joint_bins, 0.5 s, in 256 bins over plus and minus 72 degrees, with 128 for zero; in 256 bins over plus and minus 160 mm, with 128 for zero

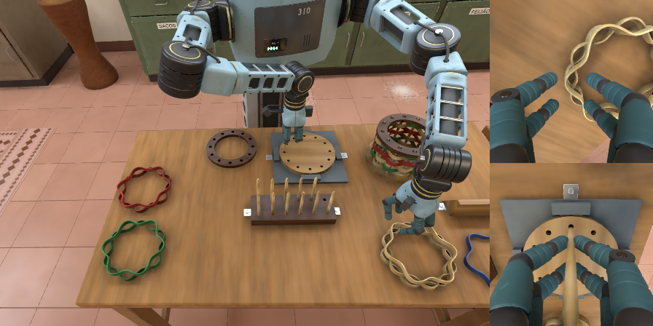R joints 98 20 -112 128 -96 70 120, 278 -22 91, 0 0 -100, -98 20 0, 3, tips 19 -10 131, 19 9 132, -19 6 130, -19 -6 130. L joints 87 16 -107 47 -79 75 48, 612 165 77, 0 0 -100, 95 32 0, 31, tips 19 24 131, 19 -23 131, -19 -23 131, -19 23 131. Torso joints 725. Base. Camera 894 -263 742, -64 9 -76, 20 98 -5

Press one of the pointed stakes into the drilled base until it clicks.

126 127 126 127 125 127 128 0 128 128 128 128 128 128 128 128 128 128 128 128 128 128 128 128 128 128 128 72 128 128 128 128 128 128 128 128 128 128 128 128 128 128 128 128
